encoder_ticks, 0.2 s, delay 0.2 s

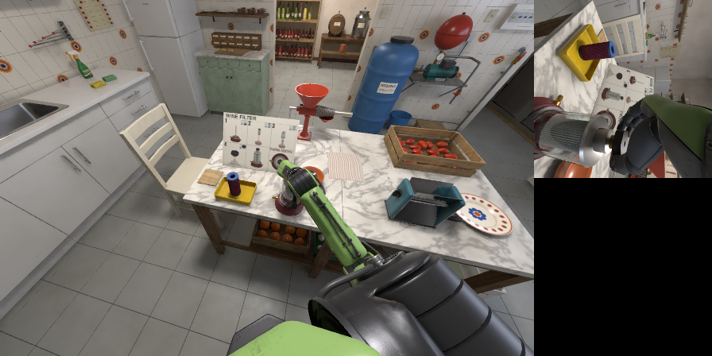R joints 6 27 113 -65 -31, 545 -366 1021, 32 -69 -66, 91 41 1, 38, tips 15 20 125, 24 74 126, 6 74 126, -10 40 66. Torso joints 812. Base. Camera 121 -35 1566, 61 -30 -74, -44 -90 0
2115,2351,3337,1305,1700,38,15,20,125,24,74,126,6,74,126,-10,40,66,812,0,0,2048

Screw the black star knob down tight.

2221,2329,3282,1119,1895,20,16,38,121,23,64,124,6,65,123,-10,40,63,812,0,0,2048
